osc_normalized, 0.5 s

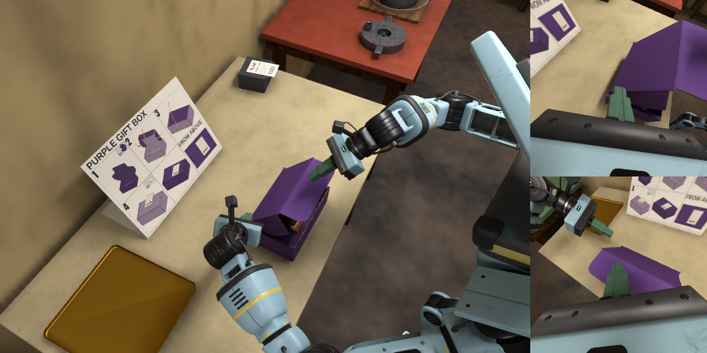R 535 94 275, 47 61 -64, 79 -61 0, 0. L 626 253 176, 32 -71 -62, -91 -41 0, 0. Base. Camera 231 662 1107, 38 -47 -80, -77 -63 0

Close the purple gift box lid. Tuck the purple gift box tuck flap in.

[-0.093, 0.048, -0.090, 0.000, 0.000, -0.014, 1.00, 0.013, -0.184, -0.012, 0.000, 0.000, 0.000, 1.00, 0.000, 0.000, 0.000]
